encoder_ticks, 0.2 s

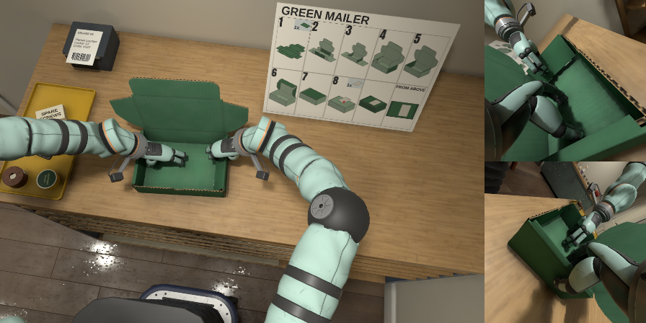R joints 100 43 -122 75 -17 39 69, 550 -107 44, 13 3 -99, -7 100 3, 18, tips 13 25 103, 17 56 105, 4 56 104. L joints 108 31 -136 83 22 18 73, 519 43 15, 1 0 -100, -27 96 0, 57, tips 12 -4 105, 18 -74 105, 3 -74 105. Torso joints 259. Base. Camera 214 -200 950, 34 5 -94, 14 -99 0
3190,2539,655,2902,1854,2495,2830,18,13,25,103,17,56,105,4,56,104,3277,2401,504,2992,2299,2256,2882,57,12,-4,105,18,-74,105,3,-74,105,259,0,0,2048

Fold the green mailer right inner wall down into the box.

3190,2530,648,2892,1849,2493,2833,1,14,40,99,17,45,102,4,52,103,3260,2400,510,2982,2296,2257,2873,58,12,-4,105,18,-75,105,3,-76,105,258,0,0,2048
